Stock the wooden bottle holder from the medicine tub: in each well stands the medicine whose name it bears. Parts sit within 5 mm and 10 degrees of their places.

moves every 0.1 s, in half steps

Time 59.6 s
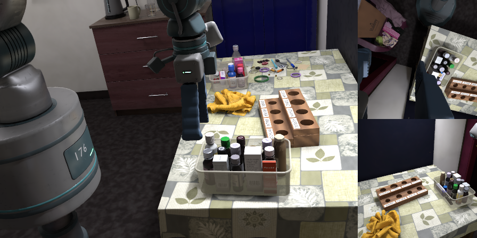C526 R498583415500600500519500598090e434454443

R498498500
B502504500
B506514500
B511528500
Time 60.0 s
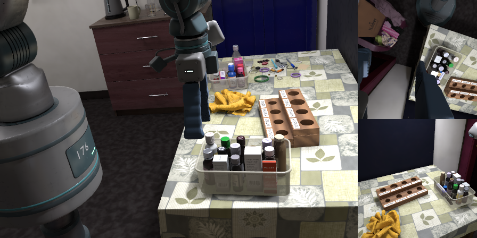C526 R499583417500600500519500598090e435454445

B517541500
B521550500
B523555500
B523555500
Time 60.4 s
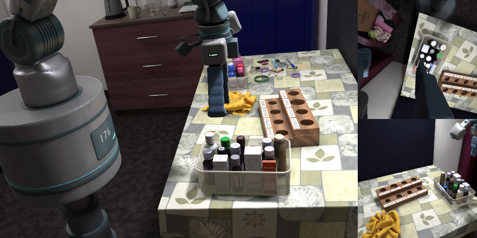C526 R513584437500600500519500598090e447454463

B521552500
B518544500
B513533500
B508519500
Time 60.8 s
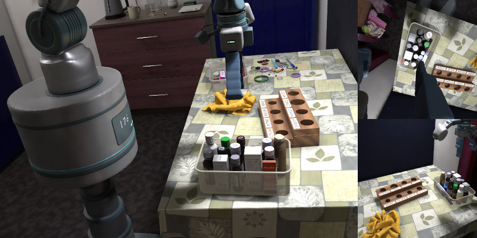C526 R523583453500600499519501598090e458454480

hold
hold
hold
hold
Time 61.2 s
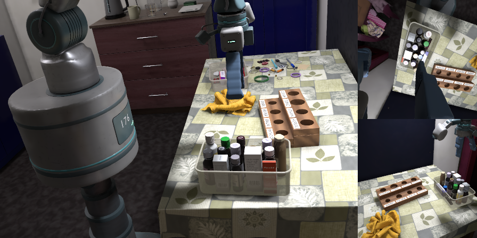C526 R523583453500600500519500598090e459454481

hold
R489508508500498500500
R475518517500496500500
R459534530500490500500
